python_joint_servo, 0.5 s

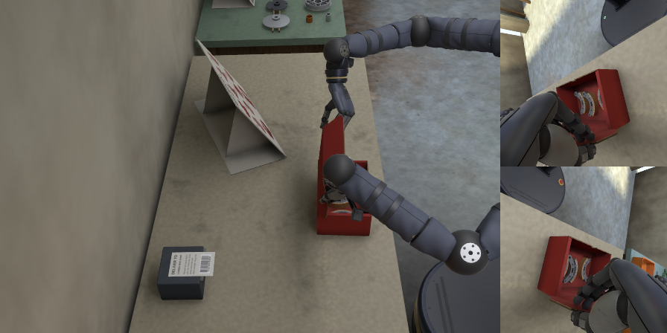R joints 71 39 -66 81 101 -79 -118, 600 -147 183, 53 24 -82, -74 61 -30, 6, tips 14 31 125, 21 51 125, 4 53 125, -13 56 121, -28 53 109. L joints 60 29 -44 78 86 -93 -120, 607 134 184, 52 -26 -81, 76 57 30, 4, tips 14 -32 124, 21 -47 125, 4 -54 125, -12 -57 121, -28 -54 110. Torso joints 697. Base. Camera 662 1127 1251, 10 -72 -69, -100 -7 -7
right.servo_j([1.235, 0.679, -1.144, 1.420, 1.757, -1.386, -2.057])
right.gripper.move(0.006)
right.move_thumb(0.014, 0.031, 0.125)
right.move_index(0.021, 0.051, 0.125)
right.move_middle(0.004, 0.053, 0.125)
right.move_ring(-0.013, 0.056, 0.121)
right.move_little(-0.028, 0.053, 0.109)
left.servo_j([1.047, 0.510, -0.767, 1.365, 1.499, -1.628, -2.090])
left.gripper.move(0.004)
left.move_thumb(0.014, -0.032, 0.124)
left.move_index(0.021, -0.047, 0.125)
left.move_middle(0.004, -0.054, 0.125)
left.move_ring(-0.012, -0.057, 0.121)
left.move_little(-0.028, -0.054, 0.110)
torso.move(0.697)
base.move(0.000, 0.000, 0.000)

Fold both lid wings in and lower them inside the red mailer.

right.servo_j([1.115, 0.827, -1.136, 1.755, 1.567, -0.999, -1.535])
right.gripper.move(0.000)
right.move_thumb(0.016, 0.050, 0.119)
right.move_index(0.020, 0.045, 0.122)
right.move_middle(0.005, 0.046, 0.123)
right.move_ring(-0.012, 0.054, 0.120)
right.move_little(-0.027, 0.051, 0.108)
left.servo_j([0.828, 0.607, -0.672, 1.714, 1.357, -1.324, -1.624])
left.gripper.move(0.000)
left.move_thumb(0.017, -0.051, 0.118)
left.move_index(0.020, -0.040, 0.121)
left.move_middle(0.004, -0.050, 0.123)
left.move_ring(-0.013, -0.056, 0.121)
left.move_little(-0.028, -0.052, 0.109)
torso.move(0.698)
